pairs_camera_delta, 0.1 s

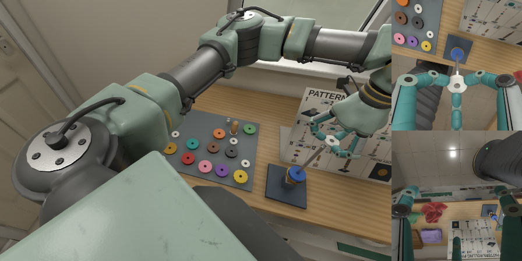R 535 243 100, 0 61 79, -67 -59 45, 142, tips 0 -82 147, 71 41 147, -71 41 147. L 334 31 471, 0 61 80, 88 -38 29, 28, tips 0 22 132, 19 -11 131, -19 -11 131. Base. Head 48 52. Camera 694, 0 -61 -79

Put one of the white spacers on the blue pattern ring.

R: position x=+0 y=+0 z=+0 rotation rx=+0.0 ry=+0.1 rz=-0.1 | L: position x=+0 y=+8 z=+18 grip=-15 thumb thumb_x=+0 thumb_y=-3 thumb_z=-2 index index_x=-4 index_y=+2 index_z=-3 middle middle_x=+4 middle_y=+3 middle_z=-2 | base forward=+0 left=+0 turn_left=+0.0
